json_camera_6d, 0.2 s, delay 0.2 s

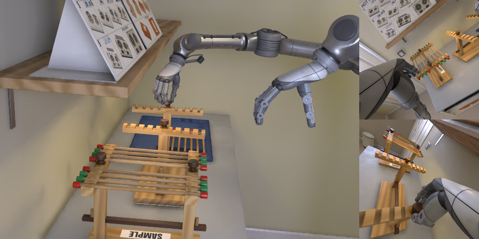R -44 -76 1655, -7 95 31, -59 21 -78, 32, tips 15 27 134, 25 75 135, 6 74 135, -11 75 131. L 250 0 999, -6 95 31, 100 8 -3, 104, tips 9 10 133, 25 -112 135, 6 -113 135, -11 -113 131. Base. Camera 755, 6 -95 -31
{"right": {"position": [-0.044, -0.076, 1.655], "rotation": [0.807, 0.234, -0.542, -0.586, 0.214, -0.781], "gripper": 0.032, "thumb": [0.015, 0.027, 0.134], "index": [0.025, 0.075, 0.135], "middle": [0.006, 0.074, 0.135], "ring": [-0.011, 0.075, 0.131]}, "left": {"position": [0.250, 0.000, 0.999], "rotation": [0.057, -0.309, 0.949, 0.996, 0.077, -0.034], "gripper": 0.104, "thumb": [0.009, 0.010, 0.133], "index": [0.025, -0.112, 0.135], "middle": [0.006, -0.113, 0.135], "ring": [-0.011, -0.113, 0.131]}, "base": [0.000, 0.000, 0.000]}

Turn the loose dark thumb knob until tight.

{"right": {"position": [-0.043, -0.075, 1.655], "rotation": [0.441, 0.309, -0.843, -0.895, 0.084, -0.437], "gripper": 0.020, "thumb": [0.016, 0.038, 0.132], "index": [0.024, 0.068, 0.135], "middle": [0.006, 0.069, 0.135], "ring": [-0.011, 0.067, 0.131]}, "left": {"position": [0.250, 0.000, 0.999], "rotation": [0.056, -0.308, 0.950, 0.996, 0.078, -0.034], "gripper": 0.104, "thumb": [0.009, 0.010, 0.133], "index": [0.025, -0.112, 0.135], "middle": [0.006, -0.113, 0.135], "ring": [-0.011, -0.113, 0.131]}, "base": [0.000, 0.000, 0.000]}
